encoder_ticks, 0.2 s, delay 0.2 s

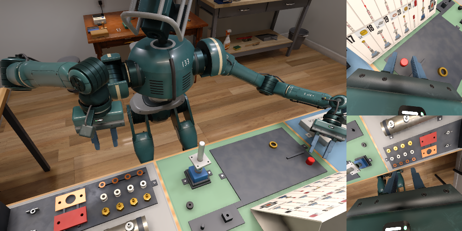R joints 139 53 -112 100 -61 106 48, 402 -286 1098, -1 -5 -100, -7 -100 5, 36. L joints 33 56 -5 66 -85 87 -68, 529 462 871, 44 -61 -66, -82 -57 -2, 38. Torso joints 304. Base. Camera 813 -243 1539, -69 25 -68, 34 94 0
3632,2655,774,3186,1355,3253,2599,36,2428,2687,1990,2801,1083,3036,1275,38,304,0,0,2048

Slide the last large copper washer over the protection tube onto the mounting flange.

3632,2656,774,3186,1355,3253,2599,36,2369,2678,2002,2815,1090,2999,1253,36,304,0,0,2048
